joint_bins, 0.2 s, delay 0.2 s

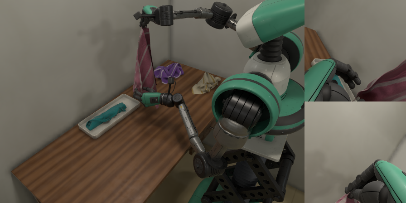R joints 112 10 -82 86 32 -115 95, 567 -29 1309, 53 -23 -81, 61 -57 56, 0, tips 16 46 125, 27 48 125, 6 47 125, -10 43 56, -22 42 51. L joints 12 8 -38 105 -57 -55 148, 561 40 995, 87 -46 -17, -46 -89 -1, 27, tips 15 -26 124, 23 -68 125, 6 -68 125, -10 -40 66, -21 -39 60. Torso joints 312. Base. Camera -70 814 1708, 46 -63 -62, -83 -56 -4

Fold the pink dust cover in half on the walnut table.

128 128 128 128 128 128 128 0 128 128 128 128 128 128 128 128 128 128 128 128 128 128 128 131 127 129 124 129 129 128 73 128 128 128 128 128 128 128 128 128 128 128 128 128 128 128 128 128 128 128
